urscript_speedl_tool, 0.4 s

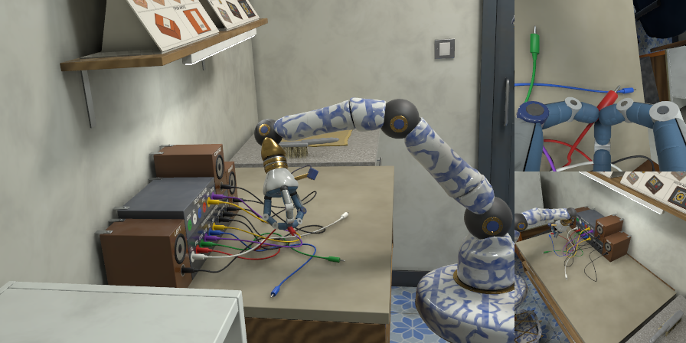R 30 579 1344, 13 83 -55, -77 -26 -58, 3, tips 0 -11 132, 7 3 129, -7 7 133. Base. Camera 687, -3 30 95, 100 8 0

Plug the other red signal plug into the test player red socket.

speedl(in_tool([-0.029, 0.038, -0.095, -0.62, -0.23, 1.02]), a=5)
rq_move(255)
set_thumb([0.000, 0.014, -0.007])
set_index([-0.016, -0.009, -0.008])
set_middle([0.015, -0.008, -0.009])
set_base([0.000, 0.000, 0.000])
